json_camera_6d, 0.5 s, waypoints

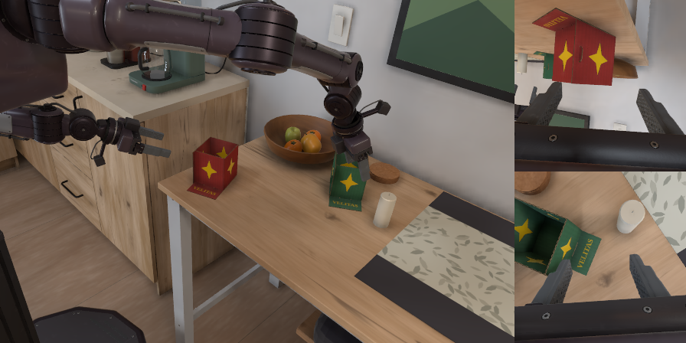R 250 -12 1039, 31 70 64, 29 57 -77, 68. L -260 -74 1140, 83 20 53, -36 -53 77, 88. Base. Camera 1515, 7 -83 -55
{"right": {"position": [0.250, -0.012, 1.039], "rotation": [0.905, -0.424, 0.028, 0.292, 0.572, -0.767], "gripper": 0.068}, "left": {"position": [-0.260, -0.074, 1.140], "rotation": [-0.432, 0.825, 0.363, -0.362, -0.528, 0.768], "gripper": 0.088}, "base": [0.000, 0.000, 0.000]}

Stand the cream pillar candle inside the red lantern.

{"right": {"position": [0.331, 0.019, 1.035], "rotation": [0.859, -0.507, 0.077, 0.379, 0.528, -0.760], "gripper": 0.068}, "left": {"position": [-0.260, -0.074, 1.141], "rotation": [-0.433, 0.825, 0.363, -0.362, -0.528, 0.768], "gripper": 0.088}, "base": [0.000, 0.000, 0.000]}
